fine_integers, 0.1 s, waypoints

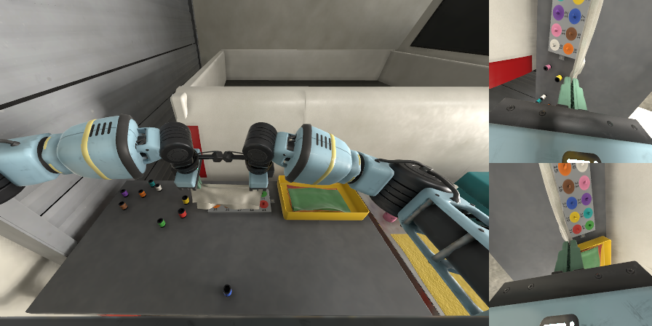R 487 -38 234, 28 -1 -96, 96 -1 28, 2. L 490 154 236, 29 1 -96, -96 1 -29, 3. Base. Head 0 40. Camera 122 0 635, 77 0 -64, 0 -100 0
48711,-3767,23382,20779,20606,2838,247,48978,15421,23558,-20474,20734,-2876,258,0,0,0,-15,6974

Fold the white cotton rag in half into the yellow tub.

54700,-10776,23382,21023,20761,2560,474,54967,8412,23558,-20606,21046,-2617,507,2,-20,0,-31,6973
